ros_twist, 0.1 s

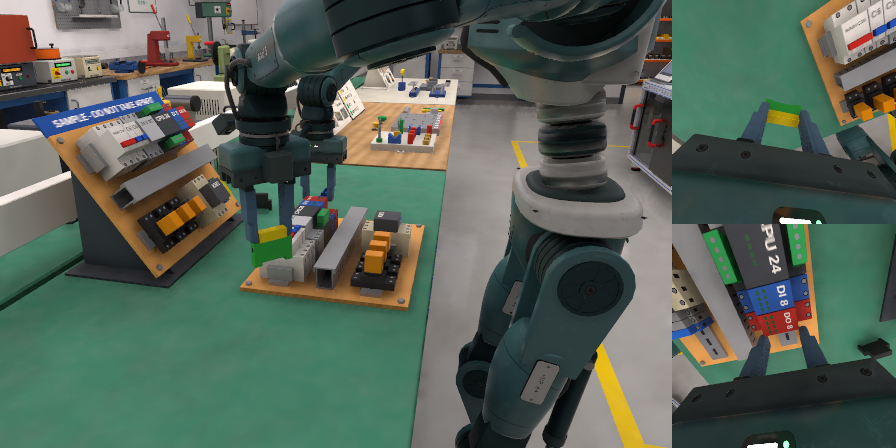R 430 -109 86, 0 0 -100, 100 -1 0, 41. L 403 257 156, 0 0 -100, -68 -73 0, 41. Base. Camera 171 865 420, 21 -91 -37, -98 -22 0

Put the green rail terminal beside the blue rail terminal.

right_twist: {linear: {x: 0.043, y: -0.031, z: 0.102}, angular: {x: 0.02, y: -0.02, z: 0.08}}
right_gripper: {position: 0.041}
left_twist: {linear: {x: -0.086, y: -0.240, z: -0.001}, angular: {x: 0.01, y: -0.03, z: -0.55}}
left_gripper: {position: 0.032}
cmd_vel: {linear: {x: 0.000, y: 0.000}, angular: {z: 0.00}}
